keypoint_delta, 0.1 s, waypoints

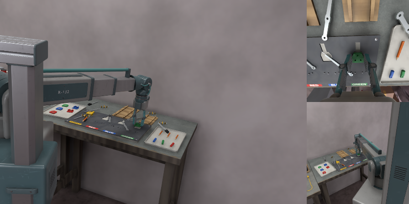R -8 566 1340, 0 100 0, 95 0 -31, 33. Base. Camera 607, 4 31 95, 99 -13 0

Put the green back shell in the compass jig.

R500507499507500500496500502 B500500500
